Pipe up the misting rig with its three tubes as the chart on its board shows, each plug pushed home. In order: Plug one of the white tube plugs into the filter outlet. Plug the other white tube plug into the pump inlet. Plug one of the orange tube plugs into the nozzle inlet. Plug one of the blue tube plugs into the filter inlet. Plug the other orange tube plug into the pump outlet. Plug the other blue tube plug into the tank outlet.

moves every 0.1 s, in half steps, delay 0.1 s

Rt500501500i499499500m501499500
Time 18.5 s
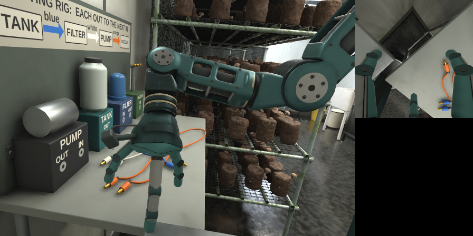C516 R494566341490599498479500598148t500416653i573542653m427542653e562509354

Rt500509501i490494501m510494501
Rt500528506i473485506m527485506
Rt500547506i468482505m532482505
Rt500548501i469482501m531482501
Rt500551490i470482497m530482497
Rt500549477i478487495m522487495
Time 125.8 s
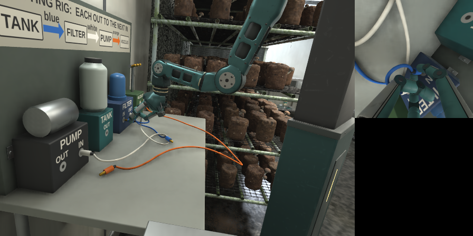C516 R464571464433575500425433501022t500530606i514508655m489506654e548517435

R492500502
hold
hold
R492500502
R487498504
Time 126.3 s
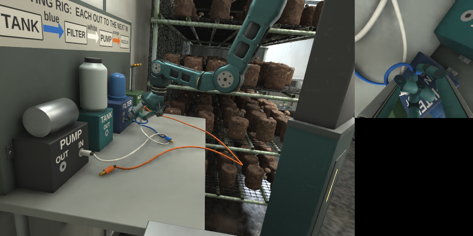C516 R462571464433575500425433501022t500530606i514508655m489506653e547517435

R482498503
R480498504
hold
hold
R494500502
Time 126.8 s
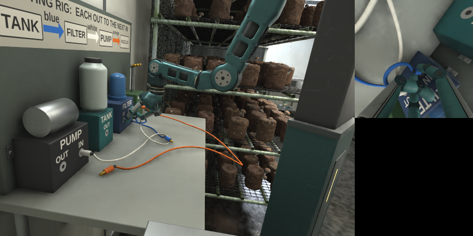C516 R461570464434575500425434501022t500530606i514508655m489506653e545516436

R497500503
hold
hold
R498500501i503502500m489506500
Ri504503500m486508499
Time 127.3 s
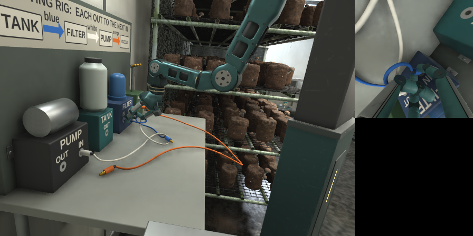C516 R461570464434575500425434501022t500530606i514508655m489506653e545516436

Ri505503500m487507498
R499502502m492505500
Ri501500500m501499501
Ri499500499m504498501
Ri499500498
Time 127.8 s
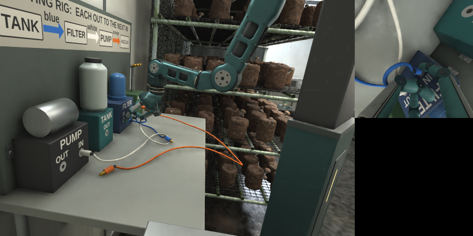C516 R460570465433575500425433501035t500530606i519511655m478513653e545516436

hold
hold
hold
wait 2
R511502495500508500500
R520504490500518500500
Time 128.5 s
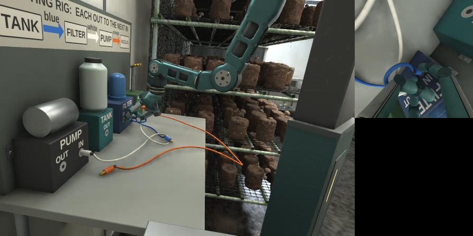C516 R460570465433575500425433501032t500530606i518510653m481511653e545516436

R520504490500518500500
R514502492500512500500
hold
hold
hold
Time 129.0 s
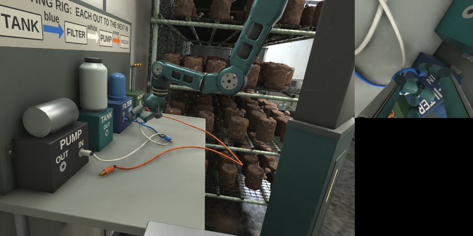C516 R464571463434575508426434509032t500530606i518510653m481511653e550518433

hold
Ri492495500m509495500
Ri478488489m522487490
hold
Ri482489487m520488486
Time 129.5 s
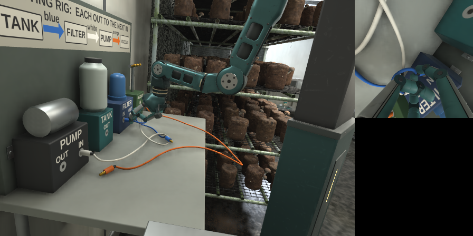C516 R464571463434575508426434509019t500530606i510506652m490506651e549518433

Ri475486480m524486480
Rm524486481
Ri476486481
Rm523487482
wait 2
R490500503
R479500506
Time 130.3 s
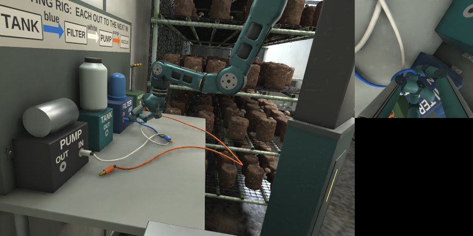C516 R464571463434575508426434509018t500530606i510506650m491505650e549518433

R471498506
R463494509
R462496511
R460498512
R462496507
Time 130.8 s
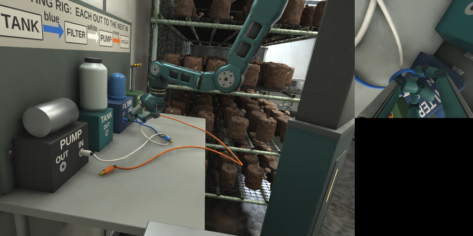C516 R462572464435576507425435509016t500530606i508505649m492505649e546517435

R461496503
R461492501
R460488499
R459486504
R460484505
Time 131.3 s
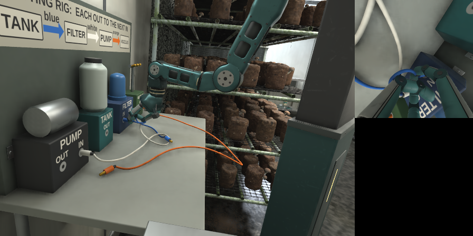C516 R462572464436576507424435510016t500530606i508505649m492505648e545517435

R461484509
R464486511
R481490506
R498494499
R501496498
